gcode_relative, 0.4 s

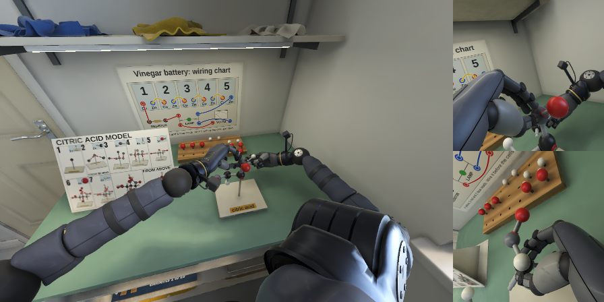R 435 -479 104, 44 87 -19, 73 -48 -49, 23, tips 16 27 124, 24 65 125, 7 65 126, -10 43 56, -22 42 51. L 381 -346 226, -15 -73 -67, -40 66 -63, 4, tips 15 -37 125, 23 -56 125, 7 -57 125, -10 -41 66, -22 -39 60. Base. Head -42 38. Camera 115 -59 582, 58 -52 -62, -67 -74 0

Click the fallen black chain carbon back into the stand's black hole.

T1 G91 G1 X-45.6 Y16.1 Z9.5 A11.8 B-13.3 C-15.7 S8.5
T2 G91 G1 X0.0 Y0.0 Z0.0 A0.0 B0.0 C0.0 S4.6
